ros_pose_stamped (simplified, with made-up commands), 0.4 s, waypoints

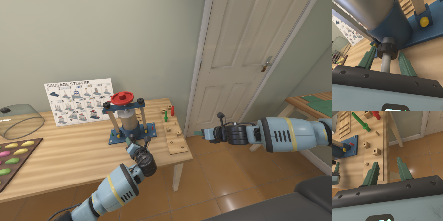R 525 -283 873, 67 28 -69, 14 -96 -26, 44. L 585 97 815, 87 39 -32, 0 -63 -78, 56. Base. Head -12 40. Camera 177 -18 1364, 75 -16 -64, -21 -98 0
right_pose: {position: {x: 0.5249, y: -0.2833, z: 0.8729}, orientation: {x: -0.918, y: -0.016, z: -0.367, w: 0.148}}
right_gripper: {position: 0.0441}
left_pose: {position: {x: 0.5848, y: 0.0969, z: 0.8146}, orientation: {x: -0.782, y: 0.218, z: -0.451, w: 0.372}}
left_gripper: {position: 0.0561}
base: {forward: 0.0000, left: 0.0000, turn_left: 0.000}
head: {pan: -0.208, tilt: 0.697}

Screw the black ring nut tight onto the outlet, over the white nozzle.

right_pose: {position: {x: 0.5247, y: -0.2831, z: 0.8728}, orientation: {x: -0.918, y: -0.016, z: -0.367, w: 0.148}}
left_pose: {position: {x: 0.5850, y: 0.0987, z: 0.8153}, orientation: {x: -0.858, y: 0.067, z: -0.496, w: 0.115}}
base: {forward: -0.0001, left: 0.0000, turn_left: 0.000}
head: {pan: -0.210, tilt: 0.696}
